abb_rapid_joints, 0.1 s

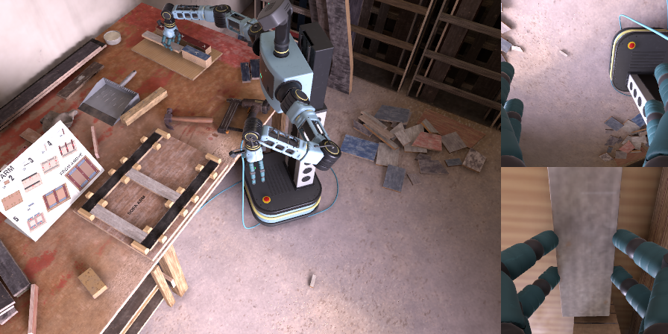R joints 70 69 -70 42 83 -80 113, 458 -668 859, 7 -8 -99, -77 -64 0, 43, tips 18 -28 130, 19 30 131, -19 30 131, -19 -29 130. L joints -59 79 87 123 101 -116 115, 310 421 1043, 0 0 -100, 0 -100 0, 112, tips 19 66 131, 19 -66 131, -19 -66 131, -19 66 131. Torso joints 652. Base. Camera 592 1351 2382, -16 -56 -81, -96 29 -1
T_ROB_R: MoveAbsJ [69.8,69.3,-70.5,42.2,82.7,-79.5,112.6], vmax, fine, tool0;
T_ROB_R: g_MoveTo 42.6;
T_ROB_R: Set_thumb [18.3,-28.4,129.9];
T_ROB_R: Set_index [18.6,30.4,130.9];
T_ROB_R: Set_middle [-18.6,30.3,130.7];
T_ROB_R: Set_ring [-18.6,-28.7,130.4];
T_ROB_L: MoveAbsJ [-58.9,78.9,86.6,123.2,100.7,-115.8,114.8], vmax, fine, tool0;
T_ROB_L: g_MoveTo 111.7;
T_ROB_L: Set_thumb [18.6,66.0,131.1];
T_ROB_L: Set_index [18.6,-66.1,131.0];
T_ROB_L: Set_middle [-18.6,-66.1,131.0];
T_ROB_L: Set_ring [-18.6,66.0,131.1];
Set_torso [652.5];
Set_base [0.0,0.0,0.0];

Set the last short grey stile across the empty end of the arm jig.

T_ROB_R: MoveAbsJ [75.5,72.5,-68.7,48.1,79.4,-86.7,113.5], vmax, fine, tool0;
T_ROB_R: g_MoveTo 27.9;
T_ROB_R: Set_thumb [18.4,5.2,114.6];
T_ROB_R: Set_index [18.6,-19.6,100.9];
T_ROB_R: Set_middle [-18.6,-19.6,101.6];
T_ROB_R: Set_ring [-18.6,18.2,103.5];
Set_base [-0.1,0.2,0.0];
